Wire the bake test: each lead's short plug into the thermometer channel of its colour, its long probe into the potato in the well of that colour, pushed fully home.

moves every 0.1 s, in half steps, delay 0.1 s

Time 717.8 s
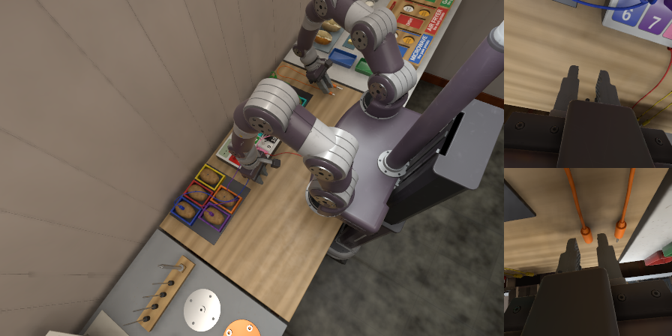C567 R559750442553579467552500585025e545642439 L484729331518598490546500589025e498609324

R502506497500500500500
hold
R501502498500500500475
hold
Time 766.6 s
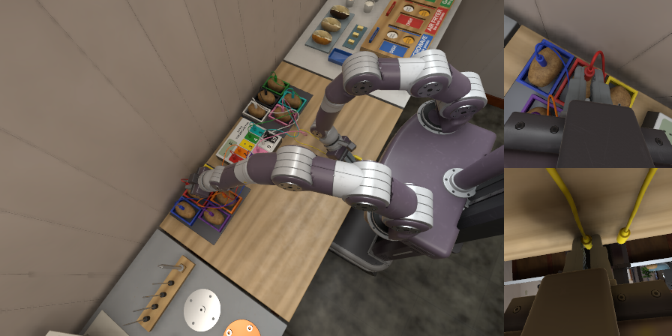C567 R573752350558572462555500584012e557645371 L416724325431571516520497598011e509639303

L496510489518478486500
L499512492518478486500
L499512494517478485500
L499512494514478486500
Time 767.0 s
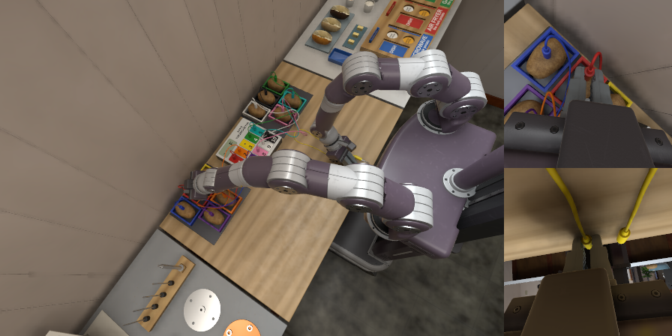C567 R573752350558572462555500584012e557645371 L414727322436576514501482598011e506642303

L501512496509484489500
L503506500
L506504502
L503500502500500500500
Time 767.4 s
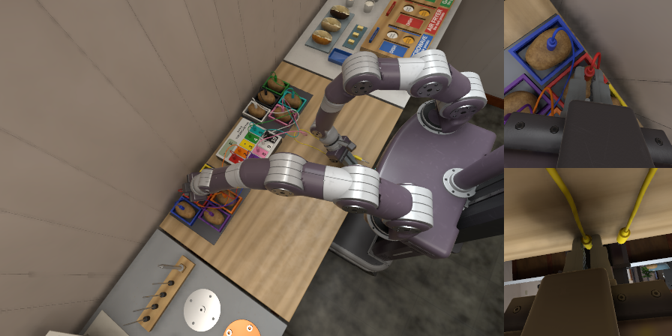C567 R573752350558572462555500584012e557645371 L414730321441580513488475596011e505645303

hold
hold
L504498501
hold
L506498499
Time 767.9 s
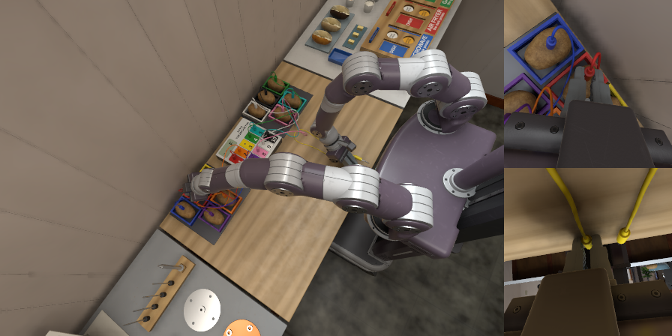C567 R573752350558572462555500584012e557645371 L414731322441580513488475596011e505645303

L506500499
L504504501
L506506502
L505506504
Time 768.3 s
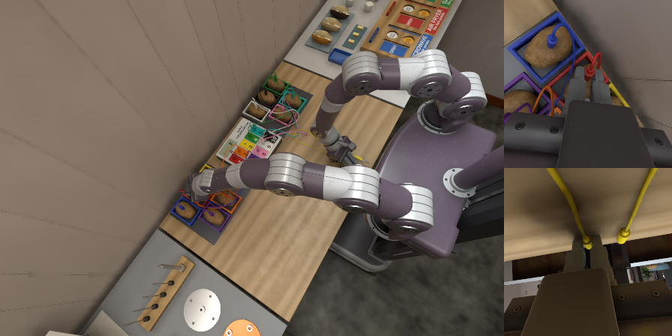C567 R573752350558572462555500584012e557645371 L414732322441580513488475596011e505645303

L505506504
L505506504
L506506502
hold
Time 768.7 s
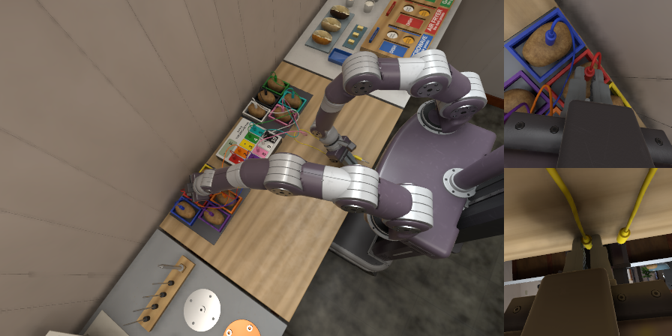C567 R573752350558572462555500584012e557645371 L415734322441580513488475596011e505646303

hold
hold
L503498502495508506500
L505500507490518513500
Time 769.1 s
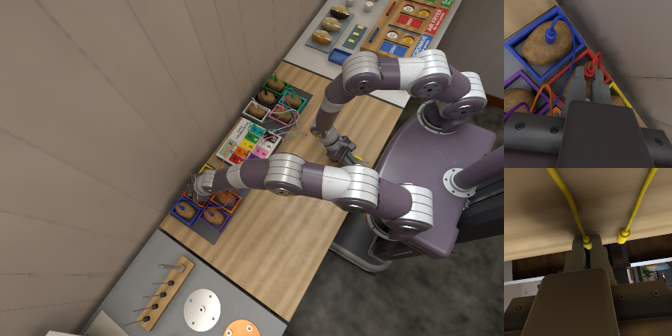C567 R573752350558572462555500584012e557645371 L415734322441580513489476596011e505647303

L507502508486522514500
L507502508485522516500
L507504508483524515500
L506504505482524514500
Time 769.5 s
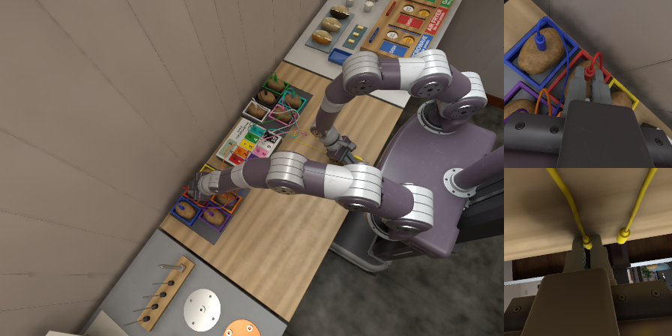C567 R573752350558572462555500584012e557645371 L416734324434574515507486599011e505646304

L508502503483524512500
L506502502483522512500
L505502504485516509500
L505502504488510506500
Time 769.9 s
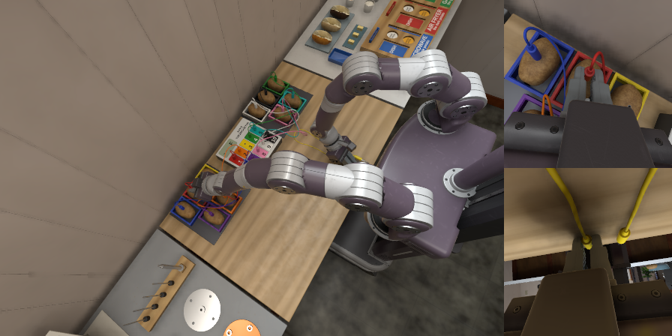C567 R573752350558572462555500584012e557645371 L417735325430569518524500597011e506646304

L504502501497502500500
L501502498505494497500
L501502498505494497500e546568488
L503502500
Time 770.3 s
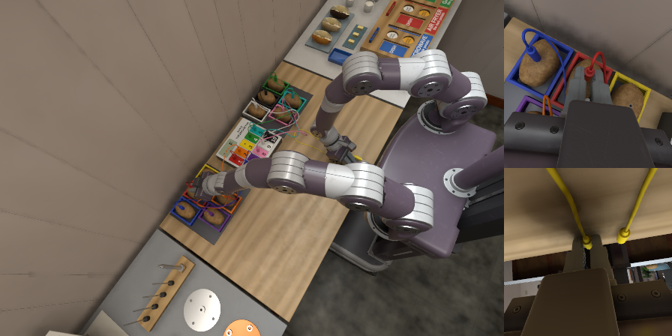C567 R573752350558572462555500584012e557645371 L417735325430569517524501597011e506646304

Le547566489
Le547566489
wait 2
L503508500
L503516500
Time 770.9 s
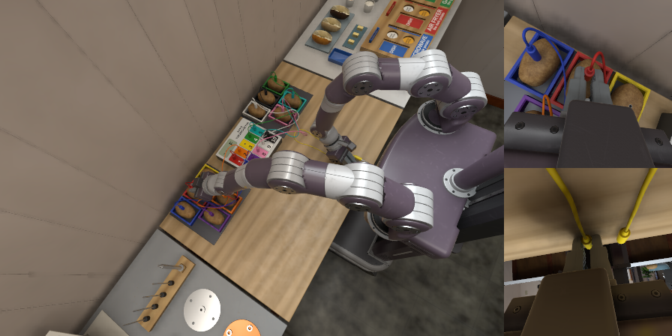C567 R573752350558572462555500584012e557645371 L417735325430569517524500597011e506646304

L503524500
L506528499
L506536499500500497500
L506538499
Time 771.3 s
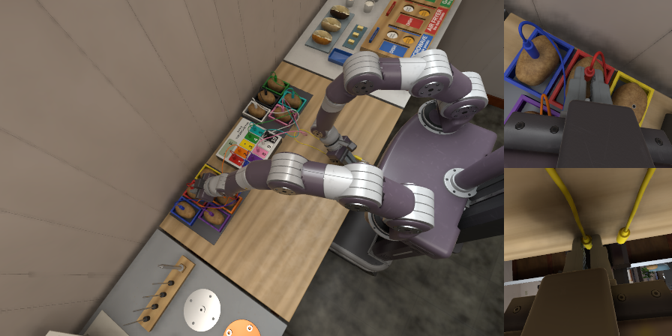C567 R573752350558572462555500584012e557645371 L417738325429568518524500597011e506649304

L506530499
L506522499
L506512499
L503500500
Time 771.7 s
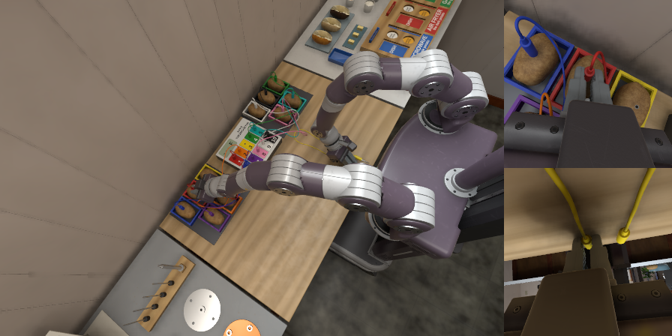C567 R573752350558572462555500584012e557645371 L417740325429568518524500597011e505651304

L503496500
hold
hold
hold
R495484503502496507500 L503498500500500500514
